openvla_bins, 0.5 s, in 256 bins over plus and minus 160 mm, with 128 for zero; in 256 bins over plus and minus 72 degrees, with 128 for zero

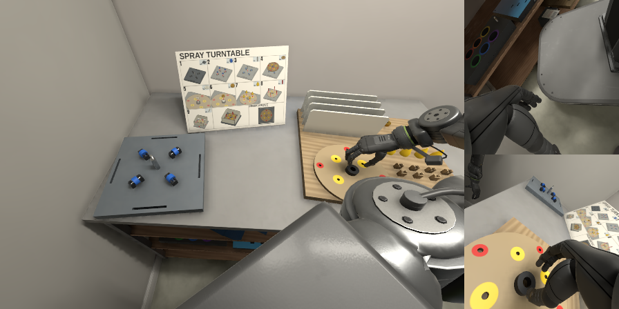R 401 26 581, 0 62 79, -96 -22 17, 35, tips 13 16 104, 20 63 105, 6 63 105, -8 34 55, -18 33 50. L -250 710 639, -14 90 42, -27 38 -89, 81, tips 13 10 103, 18 -89 104, 3 -90 105, -11 -90 102, -24 -88 86. Base. Head -32 52. Camera 1374, 0 -62 -79

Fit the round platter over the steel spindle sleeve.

129 142 145 127 129 129 155 128 122 128 128 134 128 128 134 128 128 128 128 128 128 128 128 128 128 128 128 128 255 128 128 128 128 128 128 128 128 128 128 128 128 128 128 128 128 128 128 128 128
